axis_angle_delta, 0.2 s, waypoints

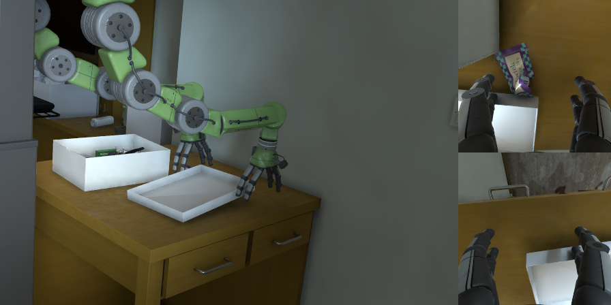R 625 -298 56, 5 10 -99, -100 8 -5, 126, tips 19 -74 147, 18 74 146, -18 74 146, -18 -74 147. L 629 10 56, 5 -10 -99, 100 5 5, 126, tips 19 74 146, 18 -74 147, -18 -74 146, -18 74 147. Base. Camera -733 -1308 603, 74 63 -25, 67 -74 11

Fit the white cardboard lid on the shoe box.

right position: 0.6 -0.6 -1.1; rotation: -0.45 -0.89 -0.11 4.7; thumb: 0.0 -0.1 0.0; index: 0.0 0.0 0.0; middle: 0.0 0.1 0.0; ring: 0.0 0.1 0.0
left position: 0.6 -0.8 -1.1; rotation: 0.40 -0.91 0.10 4.7; thumb: 0.0 0.1 0.0; index: 0.0 0.0 0.0; middle: 0.0 0.0 0.0; ring: 0.0 0.0 0.0
base: 0.0 0.0 0.0
